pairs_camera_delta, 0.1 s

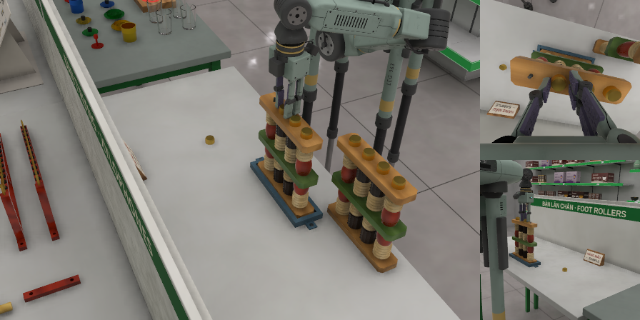R 110 -132 1333, -1 76 65, 61 51 -60, 33. Base. Camera 1021, 0 -77 -64

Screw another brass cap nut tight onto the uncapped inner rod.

position x=+0 y=+0 z=-1 rotation rx=+0.1 ry=-19.0 rz=-16.0 grip=-1 | base forward=+0 left=+0 turn_left=+0.0
